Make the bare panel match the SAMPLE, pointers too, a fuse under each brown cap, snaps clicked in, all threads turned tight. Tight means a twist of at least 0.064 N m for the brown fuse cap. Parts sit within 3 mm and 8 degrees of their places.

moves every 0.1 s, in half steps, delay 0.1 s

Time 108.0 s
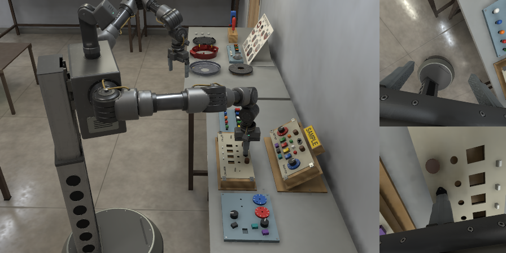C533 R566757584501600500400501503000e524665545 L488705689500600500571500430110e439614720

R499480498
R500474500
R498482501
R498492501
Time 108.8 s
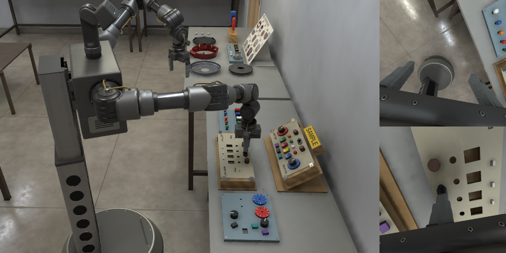C533 R566754584500600500400500502000e525662544 L489705689500600500571500430110e439614720

hold
hold
hold
R499494498
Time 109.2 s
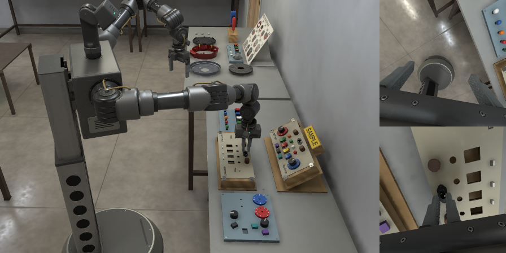C533 R566754584500600500400500502013e525662544 L488705689500600500571500430110e439614720

R497486499
R499480498
R500480496
R502486482500500500540
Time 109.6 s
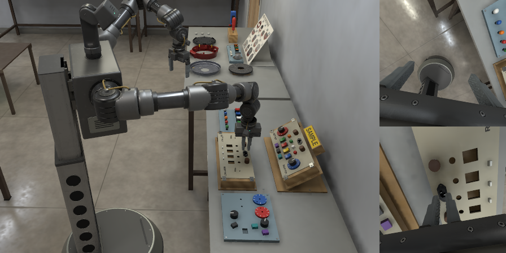C533 R566751584500600500400500502013e525661544 L488705689500600500571500430110e439614720

R503494463500502500540
R507500433500502500540e504486443
R510500411500504500536
R512500389
